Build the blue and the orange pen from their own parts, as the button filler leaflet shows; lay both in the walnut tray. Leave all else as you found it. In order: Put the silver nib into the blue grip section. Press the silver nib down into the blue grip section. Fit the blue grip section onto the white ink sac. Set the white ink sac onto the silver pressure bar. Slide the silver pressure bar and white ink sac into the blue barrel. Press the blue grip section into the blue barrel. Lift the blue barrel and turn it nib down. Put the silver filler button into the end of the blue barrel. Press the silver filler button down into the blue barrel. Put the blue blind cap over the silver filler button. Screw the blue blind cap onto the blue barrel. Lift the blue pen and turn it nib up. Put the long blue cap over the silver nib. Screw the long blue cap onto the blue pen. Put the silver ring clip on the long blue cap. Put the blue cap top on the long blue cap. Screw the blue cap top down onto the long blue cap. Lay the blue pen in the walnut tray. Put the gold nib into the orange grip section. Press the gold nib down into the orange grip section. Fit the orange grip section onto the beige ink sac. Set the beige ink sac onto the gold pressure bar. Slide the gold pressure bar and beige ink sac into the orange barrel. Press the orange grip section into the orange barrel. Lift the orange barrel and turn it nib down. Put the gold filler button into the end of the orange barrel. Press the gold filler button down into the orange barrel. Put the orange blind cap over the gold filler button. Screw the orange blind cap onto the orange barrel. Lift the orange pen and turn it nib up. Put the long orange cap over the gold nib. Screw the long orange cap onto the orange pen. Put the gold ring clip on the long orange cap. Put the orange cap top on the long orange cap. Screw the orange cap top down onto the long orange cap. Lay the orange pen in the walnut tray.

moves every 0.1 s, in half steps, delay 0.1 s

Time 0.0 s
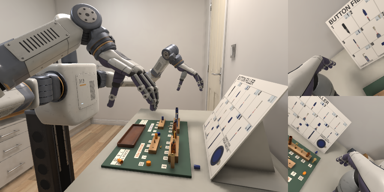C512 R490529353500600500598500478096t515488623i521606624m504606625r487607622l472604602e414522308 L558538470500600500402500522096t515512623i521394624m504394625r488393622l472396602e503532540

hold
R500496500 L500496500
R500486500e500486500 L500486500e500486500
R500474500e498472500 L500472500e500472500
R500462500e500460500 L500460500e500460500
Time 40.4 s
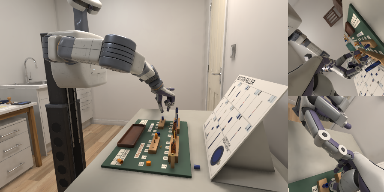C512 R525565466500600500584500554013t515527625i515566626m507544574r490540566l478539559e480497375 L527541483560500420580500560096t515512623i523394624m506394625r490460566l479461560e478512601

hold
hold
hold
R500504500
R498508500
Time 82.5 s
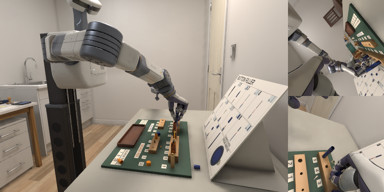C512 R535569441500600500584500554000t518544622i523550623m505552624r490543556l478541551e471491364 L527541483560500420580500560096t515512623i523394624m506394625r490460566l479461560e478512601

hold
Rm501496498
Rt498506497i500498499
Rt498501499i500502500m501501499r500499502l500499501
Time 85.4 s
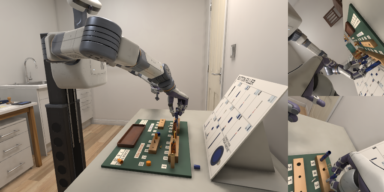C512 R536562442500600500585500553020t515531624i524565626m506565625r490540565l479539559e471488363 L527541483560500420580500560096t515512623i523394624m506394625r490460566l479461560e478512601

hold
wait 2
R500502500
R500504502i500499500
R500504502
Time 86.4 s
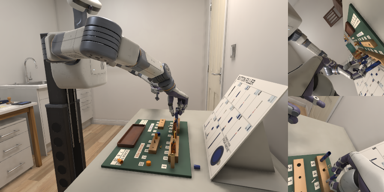C512 R535563442500600500584500554021t515529624i524564625m506565625r490540566l478539560e471488363 L527541483560500420580500560096t515512623i523394624m506394625r490460566l479461560e478512601

Rt500505500i500495500m500496500
hold
Rt500505500i500495500m500496500
Rt500505500i500495500m500496500
Rt500504500i500495500m500496500
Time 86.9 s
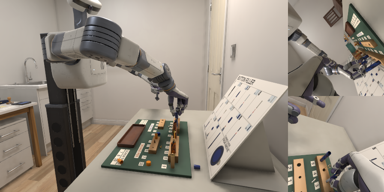C512 R535563442500600500584500554011t515534624i524559625m506561625r490540566l478539560e471488363 L527541483560500420580500560096t515512623i523394624m506394625r490460566l479461560e478512601

Rt500505500i500494500m500496500
Rt499500500i500494500m500501500
Rt500503499i500499499m500499499
Rt500508497i499498498m500496498r500500499l501500498
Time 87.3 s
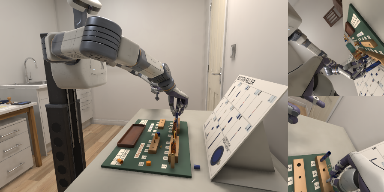C512 R535563442500600500584500554005t515536625i524553626m506559625r490540566l478539560e471488363 L527541483560500420580500560096t515512623i523394624m506394625r490460566l479461560e478512601

Rt502513495i499497497m500493497r500500497
Rt501510497i499497499m500494498l501500497
Rt500508498r500500497
Rr500500497l501500497
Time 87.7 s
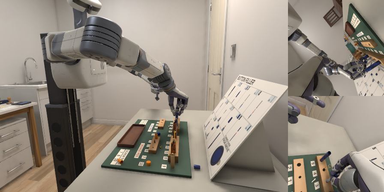C512 R535563442500600500584500554002t516539624i523553625m506559625r490540563l479539557e471488363 L527541483560500420580500560096t515512623i523394624m506394625r490460566l479461560e478512601

Rr500500497
Rt500508497i500498499r500500497l500500498
Rr500500497l500500498
R498500498
R496496497r500501498l500501498
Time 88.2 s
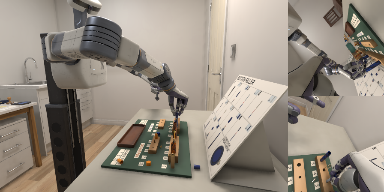C512 R535563442500600500584500554002t516539624i524552625m506559625r490540559l479539554e471488363 L527541483560500420580500560096t515512623i523394624m506394625r490460566l479461560e478512601

R496492497
R498490498
R500492498m499494497r499501499l500501499
R500494500e502490502
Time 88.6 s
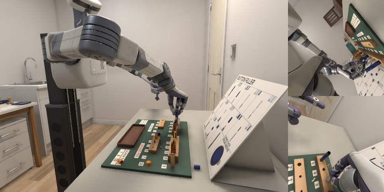C512 R535561441500600500584500554002t516539624i524552625m506559625r490541557l479540552e470488363 L527541483560500420580500560096t515512623i523394624m506394625r490460566l479461560e478512601

hold
Ri499499500r500501499l500501499
hold
hold
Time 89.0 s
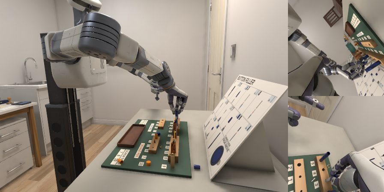C512 R535561441500600500584500554002t516539624i524552625m506558625r490542557l478541551e470486363 L527541483560500420580500560096t515512623i523394624m506394625r490460566l479461560e478512601

R500494500
R500488500
R502474500
R501458504502500500500
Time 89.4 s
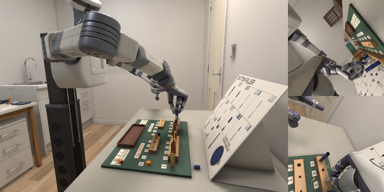C512 R535559441500600500584500554002t516539624i523553625m506558625r490542556l478542551e470486363 L527541483560500420580500560096t515512623i523394624m506394625r490460566l479461560e478512601

R502440512504500499500
R503430521504500499500
R506442531504500499500t498508497r500501500e508468511
R507460535504500499500
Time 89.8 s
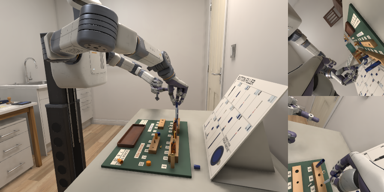C512 R536546445501600503585498553002t516539624i523553625m506559625r490542556l478542551e470479363 L527541483560500420580500560096t515512623i523394624m506394625r490460566l479461560e478512601

R506484527504500499500
R506498517
R503504507
hold
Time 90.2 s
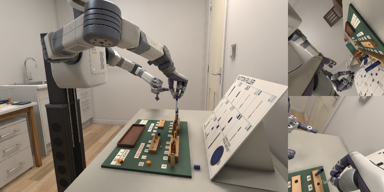C512 R537543450502600505584496553002t515539624i523553625m506559625r490543556l478542551e472478365 L527541483560500420580500560096t515512623i523394624m506394625r490460566l479461560e478512601

hold
hold
R500502502
R501504506
R501504506
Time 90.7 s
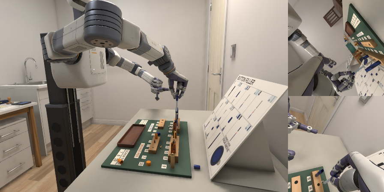C512 R537543450502600505584496553002t515539624i523553625m506559625r490543556l478542551e472479365 L527541483560500420580500560096t515512623i523394624m506394625r490460566l479461560e478512601

R501504504
hold
hold
hold
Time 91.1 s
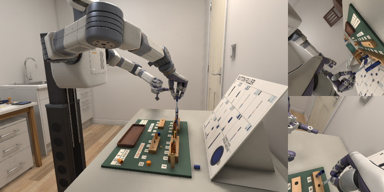C512 R537544451502600505584496553002t515539624i523553625m506559625r490543556l478542551e473479366 L527541483560500420580500560096t515512623i523394624m506394625r490460566l479461560e478512601

R500500500502500498500
R500502500
R500504498
R500506498
R500510500t499507498i500499500m500493497
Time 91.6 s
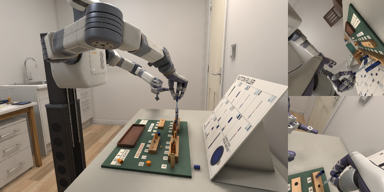C512 R537545451502600506584495553002t515539624i523553625m506559625r490543556l478542551e473480366 L527541483560500420580500560096t515512623i523394624m506394625r490460566l479461560e478512601

R500512500
R500510500
R500508500
hold
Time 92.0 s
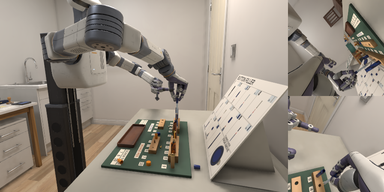C512 R537547451502600506584495553002t515538624i523553625m506559625r490543556l478542551e473481366 L527541483560500420580500560096t515512623i523394624m506394625r490460566l479461560e478512601

hold
hold
R498508500502500498500
R496518497
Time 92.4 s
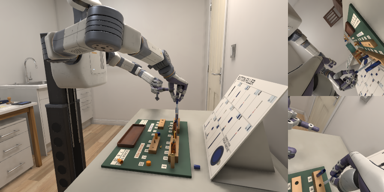C512 R537547451503600506584495553002t515538624i523553625m506559625r490543556l478542551e473482366 L527541483560500420580500560096t515512623i523394624m506394625r490460566l479461560e478512601

R497530495504500499500
R497538495506500499500
R498538498504506499500
R498532498502516498500
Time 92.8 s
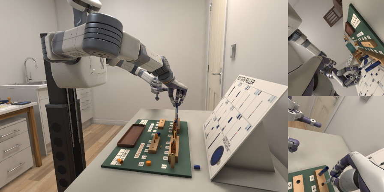C512 R536554450504599509585492553002t515538624i523553625m506559625r490543556l478542551e472486364 L527541483560500420580500560096t515512623i523394624m506394625r490460566l479461560e478512601

R498520502500530498500e503524505
R500512502500542500500
R500506502500550500500
R500508500500550500500t499509497m500493497
